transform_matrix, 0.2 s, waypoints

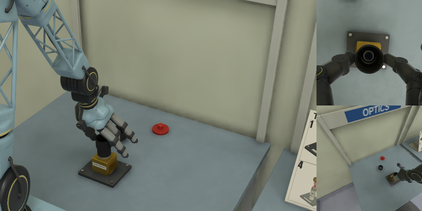R 538 20 142, 33 -2 -94, 3 -100 3, 49, tips 0 -38 176, 30 99 174, 0 35 179, -30 96 175. Base. Camera -512 -731 1063, 75 39 -53, 47 -88 2
matrix: 0.943 0.030 0.330 0.538 0.037 -0.999 -0.015 0.020 0.329 0.027 -0.944 0.142; gripper: 0.049; thumb: 0.000 -0.038 0.176; index: 0.030 0.099 0.174; middle: 0.000 0.035 0.179; ring: -0.030 0.096 0.175
base: 0.000 0.000 0.000

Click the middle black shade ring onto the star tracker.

matrix: 0.944 0.031 0.330 0.537 0.038 -0.999 -0.015 0.021 0.329 0.027 -0.944 0.150; gripper: 0.051; index: 0.030 0.098 0.174; middle: 0.000 0.036 0.179; ring: -0.030 0.095 0.176
